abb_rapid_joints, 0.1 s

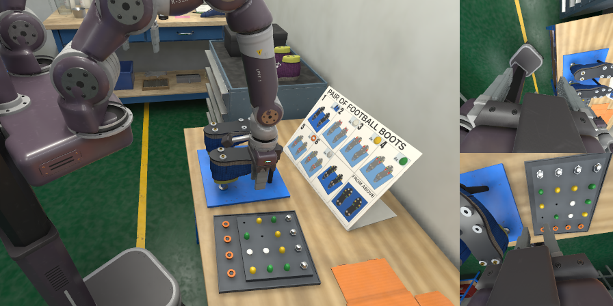R joints 38 39 28 99 2 14 -5, 346 -410 172, 1 1 -100, -57 -82 -1, 29. L joints -9 12 2 124 0 42 44, 370 137 391, 0 0 -100, 57 -82 0, 94. Torso joints 890. Base. Camera -140 -749 724, 58 53 -62, 69 -72 3
T_ROB_R: MoveAbsJ [38.1,38.6,27.8,99.2,2.4,14.2,-5.3], vmax, fine, tool0;
T_ROB_R: g_MoveTo 29.2;
T_ROB_L: MoveAbsJ [-9.2,12.1,2.5,123.7,0.1,41.6,43.9], vmax, fine, tool0;
T_ROB_L: g_MoveTo 94.0;
Set_torso [890.2];
Set_base [0.0,0.0,0.0];

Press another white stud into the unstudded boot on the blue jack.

T_ROB_R: MoveAbsJ [44.7,44.0,26.5,100.1,1.2,9.1,-10.9], vmax, fine, tool0;
T_ROB_R: g_MoveTo 29.7;
T_ROB_L: MoveAbsJ [-9.2,11.8,3.2,123.4,0.0,41.6,44.1], vmax, fine, tool0;
Set_base [0.1,0.0,0.0];
